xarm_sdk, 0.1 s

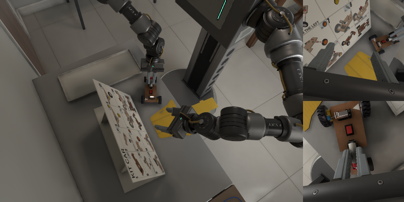R 402 12 51, 24 30 -92, 80 -61 1, 13. L 538 251 235, 24 -67 -71, -94 -34 0, 74. Base. Camera 801 436 1032, -31 -31 -90, -79 61 6
right.set_servo_cartesian([401.9, 12.1, 51.0, 179.3, -22.4, 53.0])
right.set_gripper_position(99)
left.set_servo_cartesian([538.0, 251.2, 235.3, -180.0, -45.1, -70.1])
left.set_gripper_position(570)
base.move(0.0, 0.0, 0.0)

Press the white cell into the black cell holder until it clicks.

right.set_servo_cartesian([402.1, 12.3, 51.0, 179.4, -22.1, 53.0])
right.set_gripper_position(64)
left.set_servo_cartesian([539.2, 251.4, 234.8, -180.1, -45.1, -70.0])
base.move(-0.1, 0.0, 0.0)
